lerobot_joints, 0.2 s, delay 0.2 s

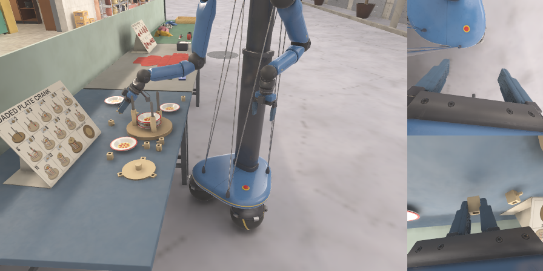R joints 17 5 85 -12 -52 20, 567 -399 47, 53 -33 -78, 53 85 0, 22. L joints 1 -54 134 0 -80 -1, 115 216 62, 0 0 -100, 0 100 0, 94. Torso joints 717. Base. Camera 1274 859 681, -64 -58 -50, -68 73 1
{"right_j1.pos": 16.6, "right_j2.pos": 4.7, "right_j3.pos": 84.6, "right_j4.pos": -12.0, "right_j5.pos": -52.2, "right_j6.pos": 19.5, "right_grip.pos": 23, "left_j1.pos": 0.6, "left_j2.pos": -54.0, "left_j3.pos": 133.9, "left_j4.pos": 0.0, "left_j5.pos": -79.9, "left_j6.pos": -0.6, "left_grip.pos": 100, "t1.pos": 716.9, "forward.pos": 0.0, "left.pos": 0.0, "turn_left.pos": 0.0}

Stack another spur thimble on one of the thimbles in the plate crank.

{"right_j1.pos": 13.9, "right_j2.pos": 0.0, "right_j3.pos": 107.8, "right_j4.pos": -5.2, "right_j5.pos": -70.1, "right_j6.pos": 7.7, "right_grip.pos": 17, "left_j1.pos": 0.6, "left_j2.pos": -54.0, "left_j3.pos": 133.9, "left_j4.pos": 0.0, "left_j5.pos": -79.9, "left_j6.pos": -0.5, "left_grip.pos": 100, "t1.pos": 716.9, "forward.pos": 0.0, "left.pos": 0.0, "turn_left.pos": 0.0}
